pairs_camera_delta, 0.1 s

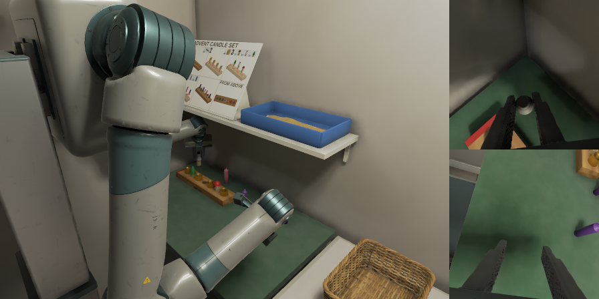R 67 291 841, -18 60 78, 72 -46 52, 59. L -135 43 1445, -7 59 81, 99 -6 13, 28. Base. Camera 705, 0 -91 -41

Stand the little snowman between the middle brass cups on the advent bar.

R: position x=+0 y=+0 z=+0 | L: position x=+16 y=+12 z=-38 rotation rx=-0.1 ry=-4.1 rz=-1.8 grip=-10 | base forward=+0 left=+0 turn_left=+0.0
